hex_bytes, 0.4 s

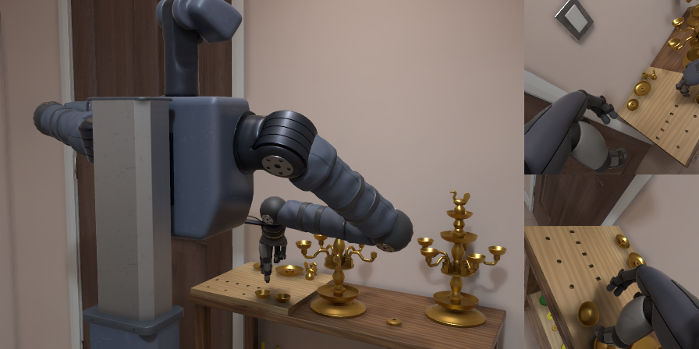R 14 443 1448, 0 100 0, -2 0 100, 55, tips 15 12 124, 24 82 125, 7 82 125, -10 40 66, -22 39 59. L -176 186 1587, 0 100 0, -84 0 -54, 47, tips 15 -16 124, 24 -78 126, 7 -77 125, -10 -40 66, -22 -39 59. Base. Camera 529, 0 12 99, 100 0 0

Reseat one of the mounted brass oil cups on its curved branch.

5139C340B7F88028CC6C380080080080080080080080080080080080080080080080080080080080080082B800800800800800800800800800800800800800800800800800800
